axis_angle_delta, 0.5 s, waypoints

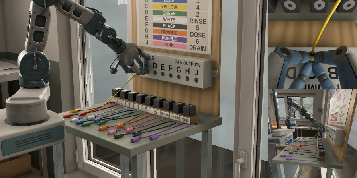R 641 37 166, 76 1 -65, 45 71 54, 9, tips 0 -19 156, 17 0 155, 0 10 153, -10 0 153. Base. Camera -643 -1367 523, 64 73 -23, 75 -66 -2

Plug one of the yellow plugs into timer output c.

position: 0.9 0.0 0.1; rotation: -0.17 -0.98 -0.07 0.3; gripper: 0.0; thumb: 0.0 1.4 -0.7; index: -2.1 0.0 -1.2; middle: 0.0 -1.5 -1.0; ring: 1.6 0.0 -1.0
base: 0.0 0.0 0.0
